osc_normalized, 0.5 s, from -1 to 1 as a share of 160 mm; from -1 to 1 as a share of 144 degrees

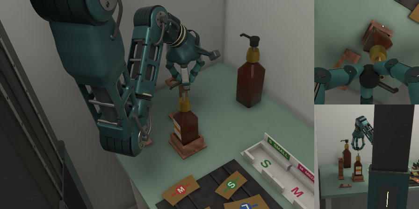R 287 239 265, 6 6 -100, -96 -28 -7, 16, tips 0 -13 151, 17 10 151, -14 8 151. Base. Camera 125 -483 872, 7 73 -68, 97 -19 -11

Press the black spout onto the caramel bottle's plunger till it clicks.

[-0.067, -0.052, -0.049, -0.020, 0.016, 0.016, 0.68, 0.000, 0.000, 0.000, 0.000, 0.000, 0.000, 0.000, 0.006, 0.006, 0.000, 0.000, 0.000]
